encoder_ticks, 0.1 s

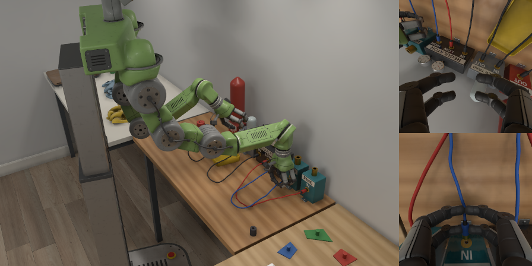R joints -6 19 32 39 34 -108 -64, 596 -140 40, 2 0 -100, -25 97 0, 0, tips 19 -7 132, 18 6 131, -18 11 129, -18 -12 129. L joints -11 -14 16 122 147 102 98, 513 120 193, 64 -11 -76, -34 85 -41, 33, tips 18 25 131, 18 -24 131, -18 -25 131, -18 25 131. Torso joints 741. Base. Camera -23 -1318 1061, 20 84 -51, 96 -26 -5
1975,2264,2408,2495,2439,823,1322,0,19,-7,132,18,6,131,-18,11,129,-18,-12,129,1928,1894,2236,3441,3726,3214,3162,33,18,25,131,18,-24,131,-18,-25,131,-18,25,131,741,0,0,2048

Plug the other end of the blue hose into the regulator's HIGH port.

1975,2291,2391,2476,2438,836,1318,0,19,16,110,18,-26,99,-18,-20,103,-18,20,104,1928,1894,2236,3442,3727,3214,3162,33,18,25,131,18,-24,131,-18,-25,131,-18,25,131,741,0,0,2048
